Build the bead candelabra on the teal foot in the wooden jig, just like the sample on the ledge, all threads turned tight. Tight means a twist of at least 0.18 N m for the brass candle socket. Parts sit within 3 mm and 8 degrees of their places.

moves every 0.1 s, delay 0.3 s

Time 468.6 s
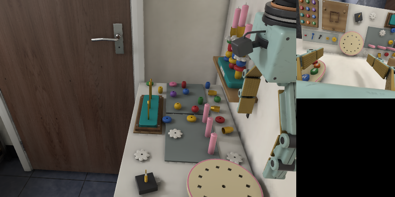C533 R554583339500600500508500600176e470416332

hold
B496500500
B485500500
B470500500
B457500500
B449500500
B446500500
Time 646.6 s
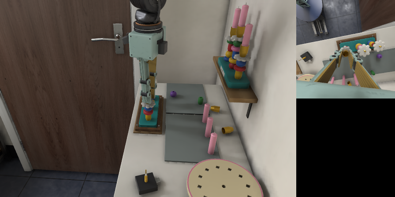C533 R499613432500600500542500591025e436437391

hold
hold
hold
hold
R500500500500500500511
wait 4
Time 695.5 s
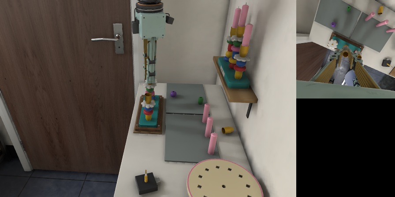C533 R500603451500600500507500400025e431438399

R500500500500541500500
R500500500500541500500
R500500500500541500500
R500500500500540500500
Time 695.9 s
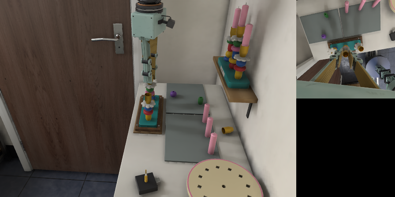C533 R500603451500600500448500415025e431438399

R500500500500540500500
R500500500500541500500
R500500500500541500500
R500500500500541500500
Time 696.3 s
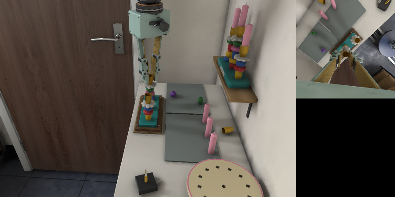C533 R500603451500600500405500468025e431438399

R500500500500541500500
R500500500500541500500
R500500500500541500500
R500500500500540500500
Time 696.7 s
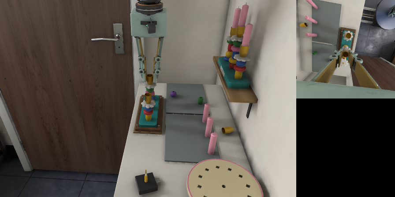C533 R500603451500600500402500521025e431438399

R500500500500540500500
R500500500500541500500
R500500500500541500500
R500500500500541500500
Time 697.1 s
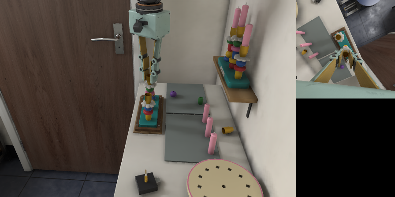C533 R500603451500600500432500573025e431438399

R500500500500541500500
R500500500500541500500
R499500500500540500500
R499500500500540500500
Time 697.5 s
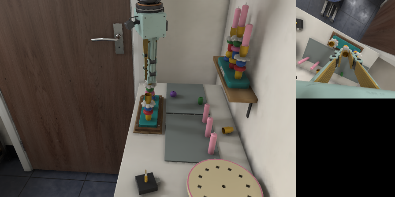C533 R500603451500600500487500599025e431438399

R500500500500541500500
R500500500501541500500
R500500500501541500500
R500500500500541500500
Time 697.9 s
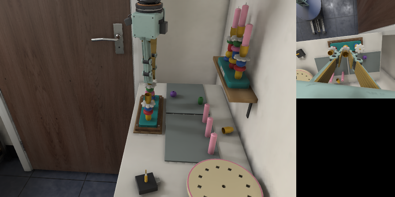C533 R500603451500600500546500589025e431438399

R500500500500541500500
R500500500500541500500
R500500500500541500500
R500500500500540500500
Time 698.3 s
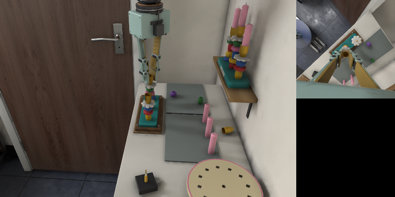C533 R500603451500600500589500545025e431438399

R500500500500540500500
R500500500500541500500
R500500500500541500500
R500500500500533500511
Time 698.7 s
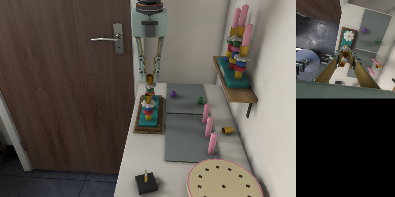C533 R500603451500600500598500478025e431438399

R500500500500518500500
R500500500500506500500
hold
hold
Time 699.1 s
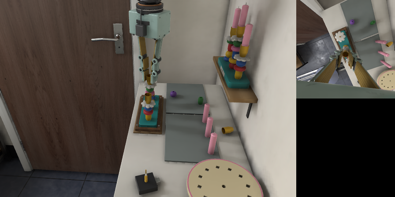C533 R500603451500600500578500438029e431438399

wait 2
R500500500500483500500
R500500500500466500500
R500500500500459500500
R500500500500459500500
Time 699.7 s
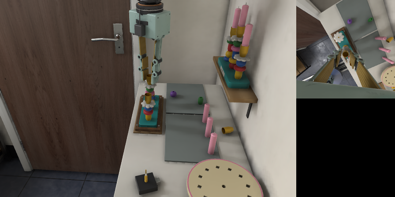C533 R500603451500600500582500443036e431438399

R500500500500459500500
R500500500500459500500
R500500500500459500500
R500500500500460500500
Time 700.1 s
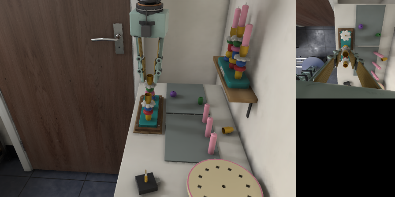C533 R500603451500600500600500494036e431438399

R500500500500460500500
R500500500500459500500
R500500500500459500500
R500500500500460500500
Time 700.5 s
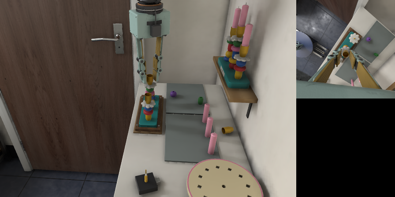C533 R500603451500600500585500552036e431438399

R500500500500460500500
R500500500500459500500
R500500500500459500500
R500500500500459500500
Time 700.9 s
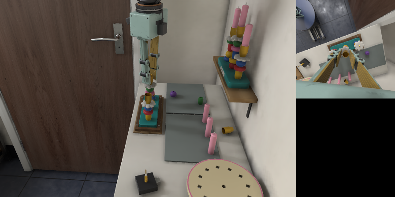C533 R500603451500600500540500592036e431438399

R500500500500459500500
R500500500500459500500
R500500500500460500500
R500500500500460500500
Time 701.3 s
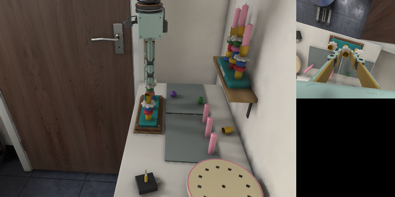C533 R500603451500600500479500598036e431438399

R500500500500459500500
R500500500500459500500
R500500500500459500500
R500500500500459500500
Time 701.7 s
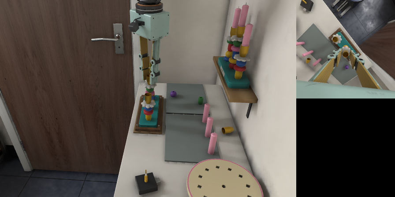C533 R500603451500600500421500562036e431438399

R500500500500460500500
R500500500500460500500
R500500500500459500500
R500500500500459500500
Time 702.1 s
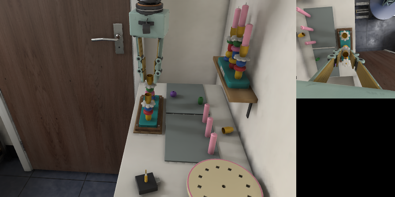C533 R500603451500600500401500513036e431438398

R500500500500460499500
R500500500500459499500
R500500500500459500500
R500500500500460500500
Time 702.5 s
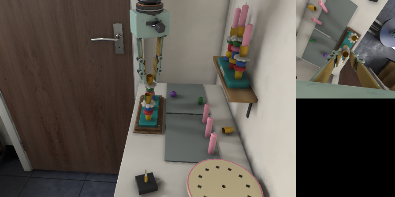C533 R500603451500600500412500453036e431438399

R500500500500460500500
R500500500500459500500
R500500500500459500500
R500500500500460500500
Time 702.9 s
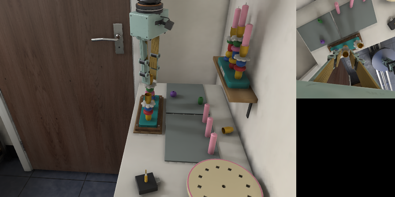C533 R500603451500600500454500411036e431438399

R500500500500460500500
R500500500500464500464
R500500500500478500500
R500500500500497500500
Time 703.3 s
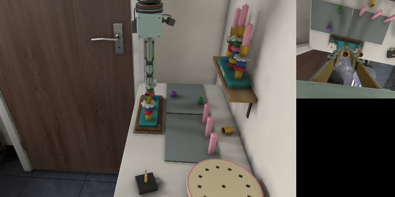C533 R500603451500600500514500401036e431438399

R500500500500519500500
R500500500500535500500
R500500500500542500500
R500500500500542500500
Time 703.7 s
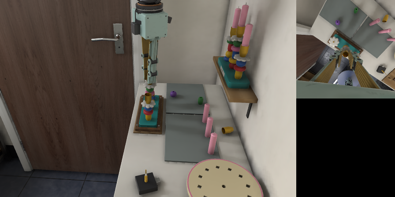C533 R500603451500600500535500406025e431438399

R500500500500541500500
R500500500500541500500
R500500500500541500500
R500500500500541500500
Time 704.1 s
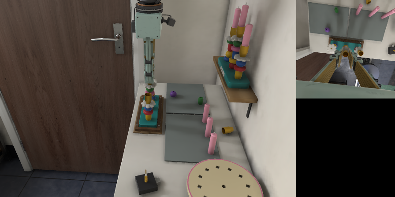C533 R500603451500600500468500405025e431438399

R500500500500541500500
R500500500500541500500
R500500500500541500500
R500500500500541500500
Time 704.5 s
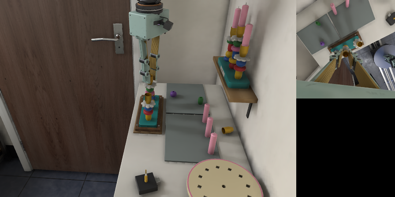C533 R500603451500600500424500435025e431438399

R500500500500541500500
R500500499500541500500
R500500499500541500500
R500500500500541500500
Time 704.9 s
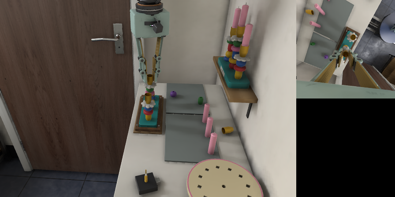C533 R500603451500600500400500492025e431438399

R500500500500541500500
R500500500500542500500
R500500500500542500500
R500500500500542500500
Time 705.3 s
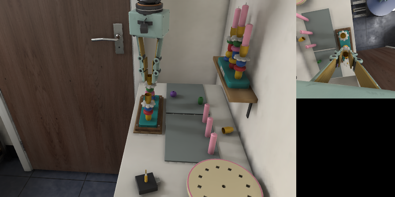C533 R500603451500600500417500556025e431438399

R500500501500542500500
R501500501500542500500
R500500500501542500500
R499500499501542500500
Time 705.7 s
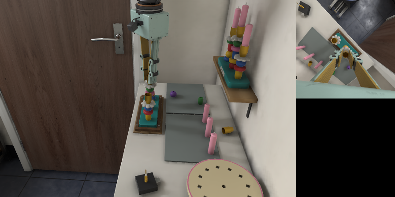C533 R500603451500600500459500591025e431438399

R499500499500538500500
R499500500499526500500
R499500501500514500500
hold
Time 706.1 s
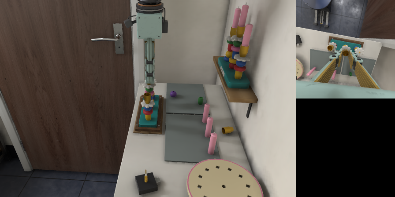C533 R501603451500600501519499598025e431438398

R500500501500502500500
hold
hold
R500500500500500500500
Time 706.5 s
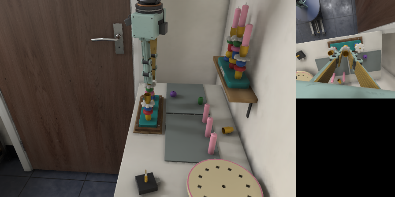C533 R500603451500600500536500593025e431438399

hold
hold
hold
R499500500500500500511
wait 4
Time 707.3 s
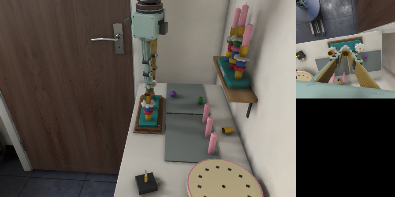C533 R500603451500600500536500593035e431438399

hold
R502486500
R503473499500500500511
R506472496497494499500
R509483494493487497500
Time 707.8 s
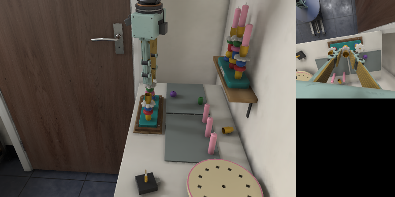C533 R501602451500600500536500593036e431437398

R511494494489480495500
R511496493487475494500
R513499493486472493500
R514502492485471492500
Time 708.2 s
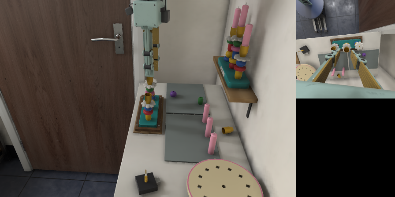C533 R504593449505600493520506598047e427434398

R515503491485471492500
R515504492485472492500
R515504491485472492500
R515503491486471492500
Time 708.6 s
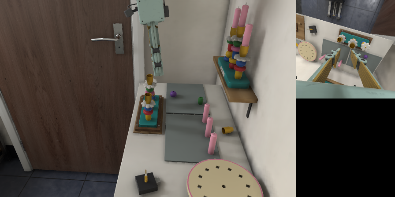C533 R509593446518596480485523596047e425436404

R515504491486471493500
R515505490485472495500
R516507490484472497500
R516507489484472498500
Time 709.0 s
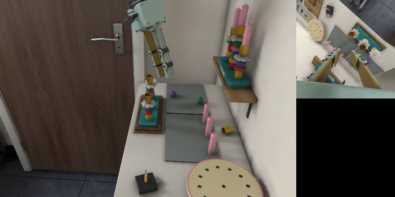C533 R516594442537589473451543576047e422436407

R516507488484471498500
R516508489484471498500
R515508489485472498500
R515508488485472499500
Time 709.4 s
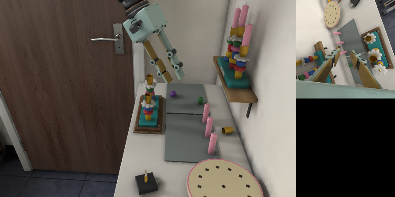C533 R523596437552581473429558539047e423438408

R515509488484472499500
R516510488484472500500
R517510487484473501500
R518508485484473501500
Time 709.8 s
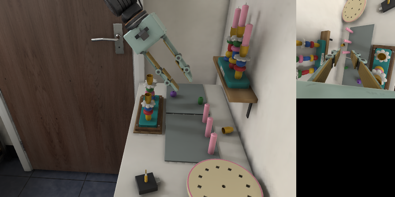C533 R529599432563575479423563493047e427439406

R518509487485473501500
R518509487485473501500
R519509486485472501500
R518509486486474501500
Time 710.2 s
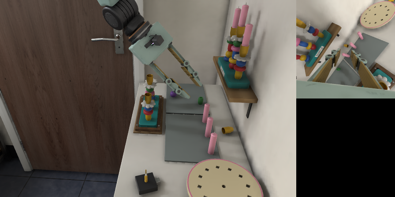C533 R537604427569572489434555448047e433441400

R511506490491484501500
hold
hold
hold
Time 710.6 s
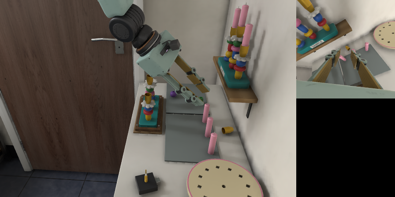C533 R545608421570572499459539417047e440442392

R511506492494489501500
R521511485487477502500
R526516482484473502500
R523519488485473502500
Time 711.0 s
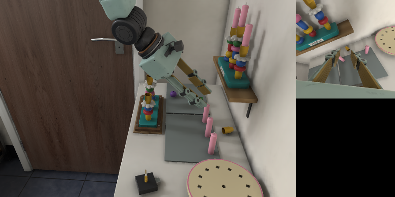C533 R546608420569572501466534412047e441443391

R523528495486475502500
R523537500488477502500
R521540506490481501500
R518535506492485500500
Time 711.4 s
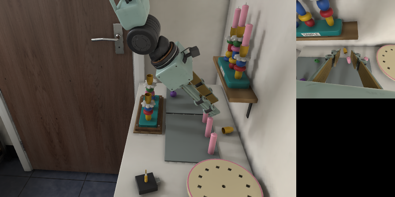C533 R557617415564576510502512401047e452449382

R512524506496491500500
R507513503
R503503501
R501501501
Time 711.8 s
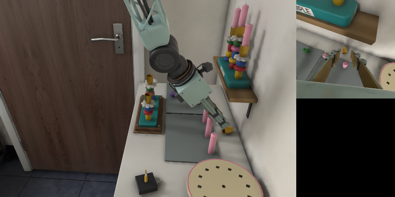C533 R564631417561578514523500403047e462462382

hold
hold
hold
R494485499
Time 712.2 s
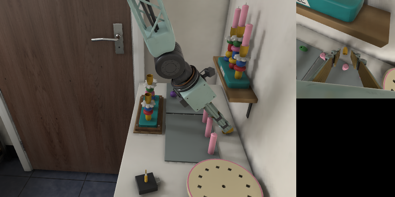C533 R565633417560578515524500403047e462463382

R488469497
R484461496500502500500
R486467496500504502489
R490479497499505503500
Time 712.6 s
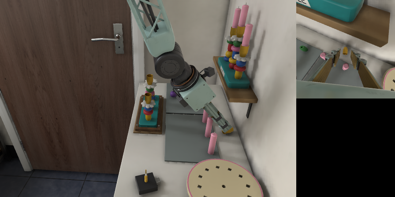C533 R562626417561578515524500403047e459457381

R495487497499506504500
R497495499500507504500
R497495499500507504500
R496495499499507504500
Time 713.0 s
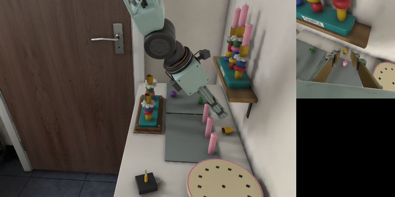C533 R558616416560579512518501402036e452448380

R497497499499506503500
R497497499500506503500
R497497499500507503500
R497497499500507504500
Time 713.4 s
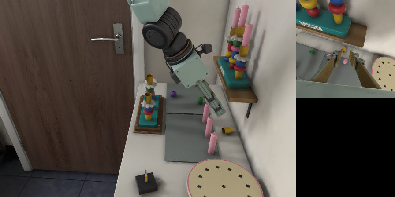C533 R557614415556583506509501400036e450446382

R496498498500508504500
R497497498500508504500
R496498499499509505500
R494501498499511506500
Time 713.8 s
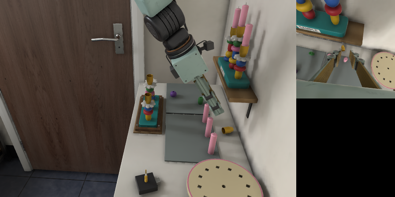C533 R556613415553585501499502400036e449446383

R492505498500512506500
R494509498500508504500
R497510499
R499507500
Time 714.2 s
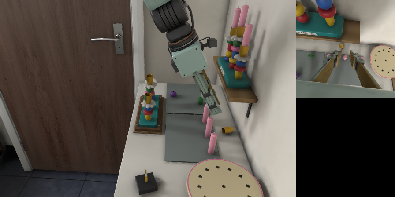C533 R553613414545589492482501402036e448447385

R500502500500500500500
R500499500
hold
R500502500
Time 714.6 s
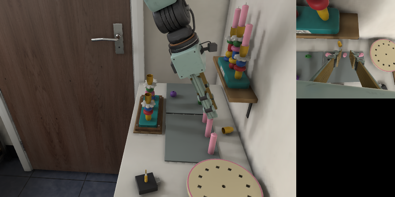C533 R552616414543590491479500402036e450449386

R500516500
R500529500
R500531501
R500522501
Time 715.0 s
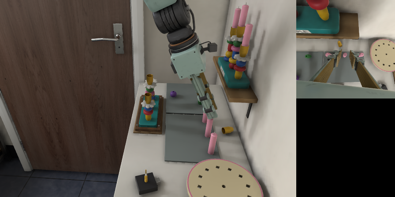C533 R552618414543590491479500402036e451450387

R500511500
hold
hold
R499499500500500500477
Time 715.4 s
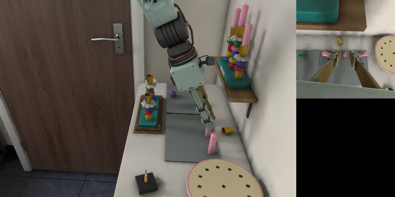C533 R553628414543590491479500402036e455457389

hold
R500500500
hold
hold
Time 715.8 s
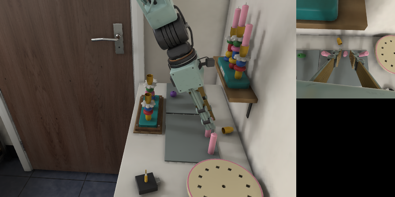C533 R552628414543590491479500402035e454456389

hold
hold
R500500500500500500493
R500500500500500500504
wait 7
R495490502
R490483503
R487489503
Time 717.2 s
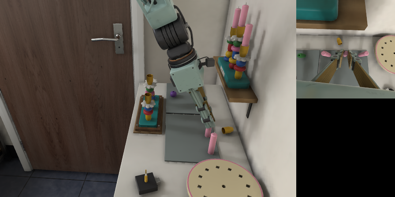C533 R552628414543590491479500402019e455456389

R490505502
R495513501
R498511500
R499507500
